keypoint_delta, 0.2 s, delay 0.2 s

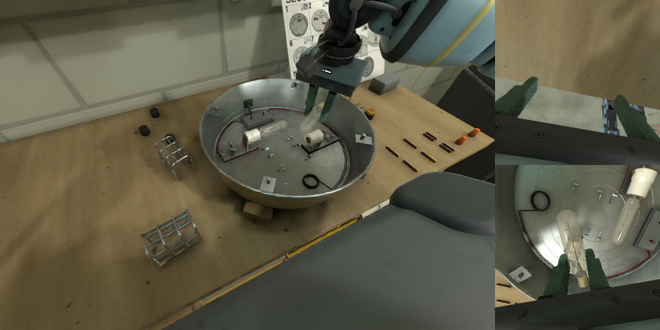R 153 286 374, 0 100 1, -82 -1 57, 24. L -466 265 -58, 1 100 0, 90 -1 44, 110. Base. Head -26 52. Camera 414, 0 78 62, 100 0 0

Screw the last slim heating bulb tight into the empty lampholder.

R461534475483500491517500509 L500500500 E500500
